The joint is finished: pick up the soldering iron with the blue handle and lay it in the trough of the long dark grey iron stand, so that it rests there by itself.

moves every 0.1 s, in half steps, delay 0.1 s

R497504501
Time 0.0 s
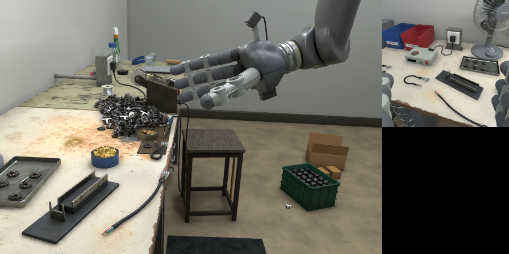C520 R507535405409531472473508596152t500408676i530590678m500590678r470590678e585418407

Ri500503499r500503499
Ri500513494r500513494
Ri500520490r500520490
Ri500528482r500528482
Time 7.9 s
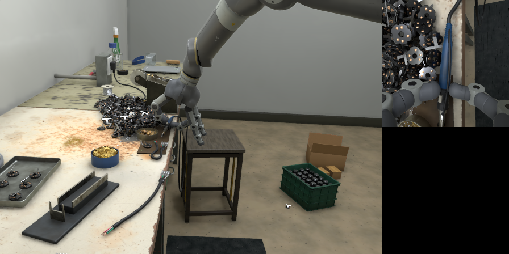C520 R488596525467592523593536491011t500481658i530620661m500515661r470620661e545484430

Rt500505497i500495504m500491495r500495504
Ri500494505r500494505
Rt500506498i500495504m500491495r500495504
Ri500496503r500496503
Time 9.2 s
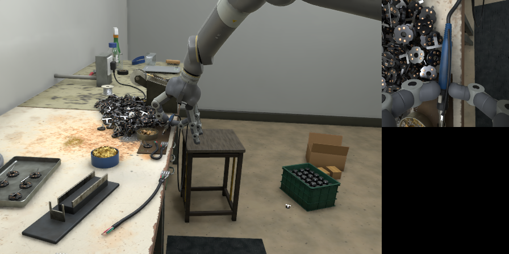C520 R489593525467592523593536491010t500481658i530607671m500514661r470607671e545482429

R518436468501502498500
R524428447
R525434424
R522450408
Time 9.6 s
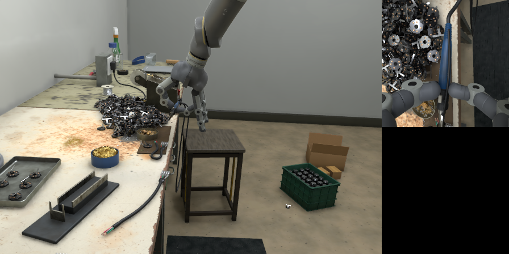C520 R494578516467591524593536490010t500481658i530606672m500514661r470606672e546466422

R517466399
R514476394
R510484390
R508488390e520444441
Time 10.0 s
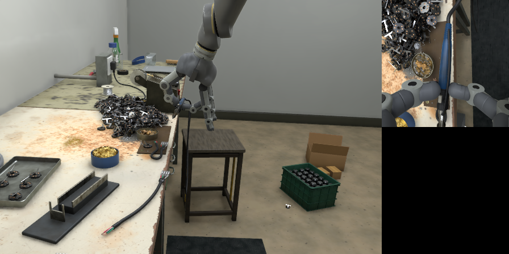C520 R498571494467591524593536491010t500481658i530606672m500514661r470606672e549447408

R505494391e521450444
R501498389e524454449
R499500389e525458452
R497502390e525464452
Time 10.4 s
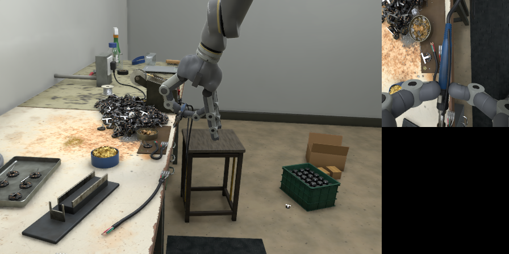C520 R500569469467591524593536491010t500481658i530606672m500514661r470606672e553435394

R492504390e522468453
R490506391e520474452
R488508395e516480446
R486510401
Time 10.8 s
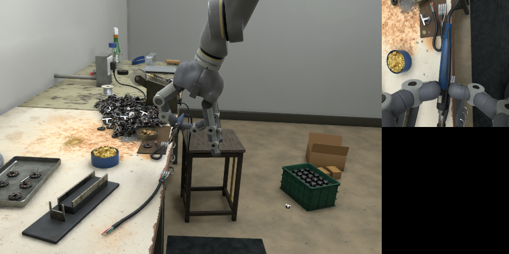C520 R498569444468592524593535491010t500481658i530606672m500514661r470606672e557429382

R483510415497502497500
R479510430497504492500
R475510431497504490500
R469510428498506489500
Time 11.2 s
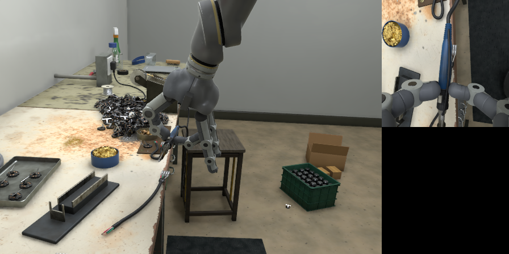C520 R495570425471593523594532488010t500481658i530606672m500514661r470606672e555430365

R466508432497508486500
R460510436497508484500
R441512435496510481500
R423512432495512479500t500505498i500502499m500489494r500502499
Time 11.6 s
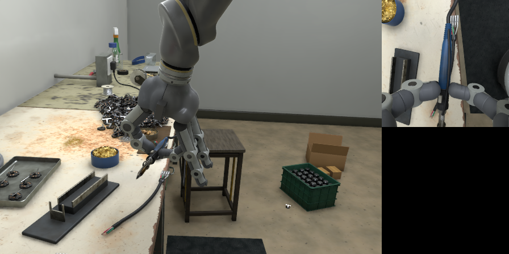C520 R487571410483596522596521482010t500481658i530606672m500514661r470606672e551441343

R412514445495512479500
R406516465496512481500
R408516484497510484500
R408518495496506488500
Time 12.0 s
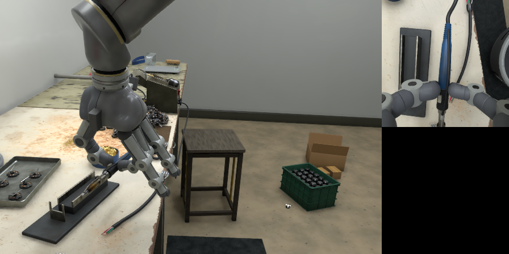C520 R468574399500598521596506472009t500481658i530607671m500514661r470607671e541461334

R416522502497504492500
R429526507
R447526510497500501500
R467522509
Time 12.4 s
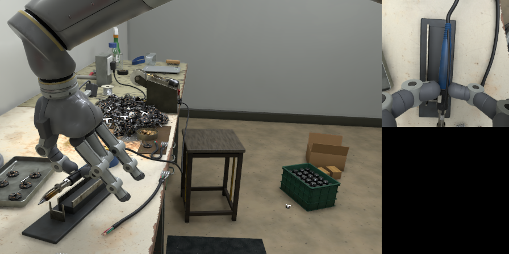C520 R452578399507598520595499469009t500481659i530607671m500514661r470607671e530478345

R483516506
hold
R496502500
hold
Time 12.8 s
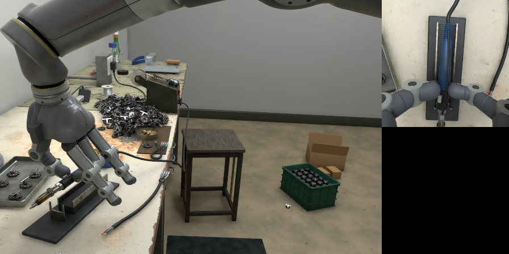C520 R449581400507598519595500469009t500481659i530607671m500514661r470607671e528483349

hold
hold
hold
R497504503
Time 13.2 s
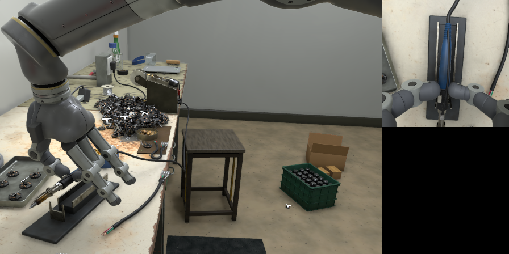C520 R449581400506598519595500469009t500481659i530607671m500514661r470607671e528483349

hold
hold
hold
hold
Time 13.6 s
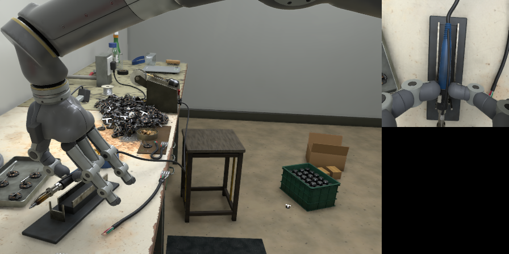C520 R448581400506598519595500469009t500481659i530607671m500514661r470607671e528483349

hold
R499514502
R501526503
R501532503
R499530502
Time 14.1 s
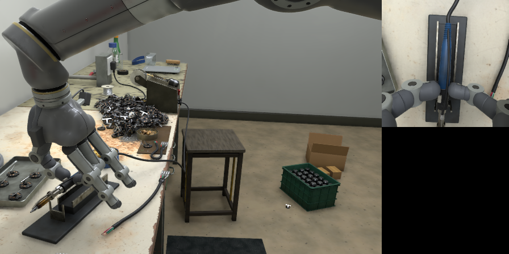C520 R449583400506598519595500469009t500481659i530607671m500514661r470607671e528484349

R499524502500498500500
R499518502
R497510501
R497506501
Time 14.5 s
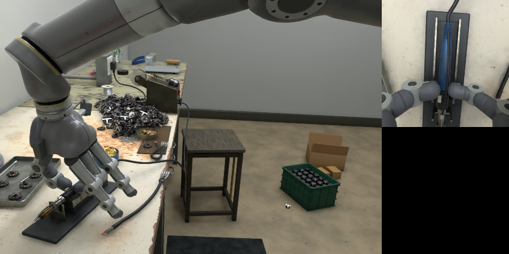C520 R449588400506598519595500470009t500481659i530607671m500514661r470607671e528486350

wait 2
Rt500502499m500495497
R499502502t500501500m500499500
Rt500498500m500502500
R497502501t500497500m500503500
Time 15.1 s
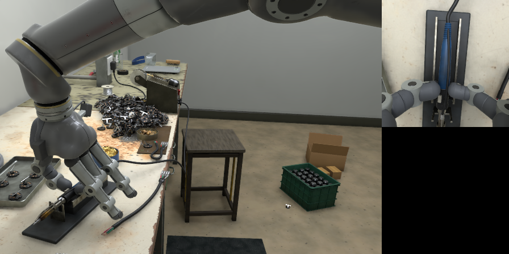C520 R449588400506598519595500470010t500481659i530607671m500514661r470607671e528486349

R497496501t500495500m500504500
R499488502t500492500i500505497m500509500r500505497
R500474500t500495499i500509494r500509494
R502462501m500506499
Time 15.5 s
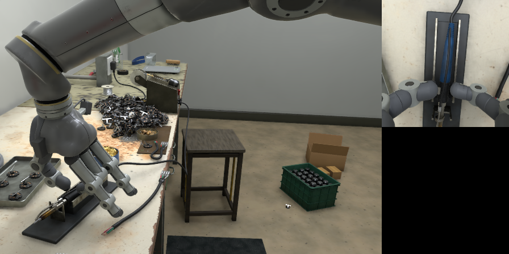C520 R449587400506598519595500470019t500476659i530608670m500518661r470608670e528485349

R507446498502500507500i500506496r500506496
R517434496505500515500i500508494r500508494
R525428490506500519500i500508494r500508494
R530434490507500520500
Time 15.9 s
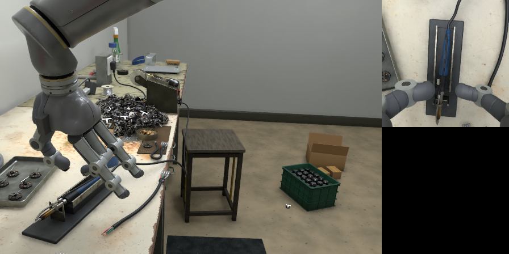C520 R451575400500598521595506470027t500473657i530617663m500524660r470617663e532474343

R528448494506502517500i500505496r500505496
R524462494505502515500
R517476496505500510500
R511488498502500505500
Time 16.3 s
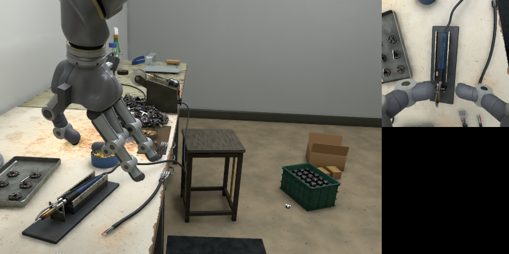C520 R457562398486596525593522470028t500473658i530624658m500524660r470624658e543459333

R504496501501500503500
hold
hold
hold
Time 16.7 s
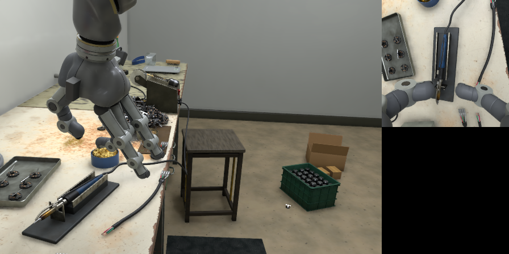C520 R459560397482595526592525471028t500473658i530625657m500524660r470625657e546456331

hold
hold
hold
hold
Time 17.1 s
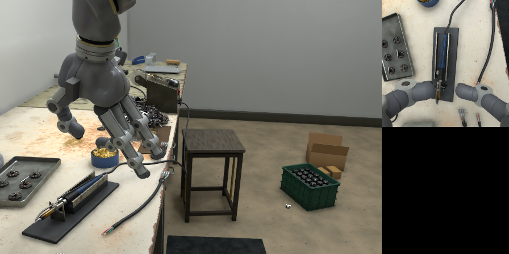C520 R459560397483595526592525471028t500473658i530625657m500524660r470625657e545456331

hold
hold
hold
hold
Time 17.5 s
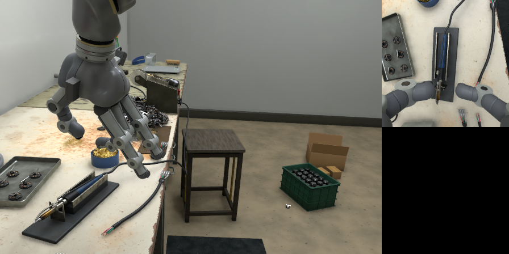C520 R459560397483595526592525471028t500473658i530625657m500524660r470625657e545456331

done
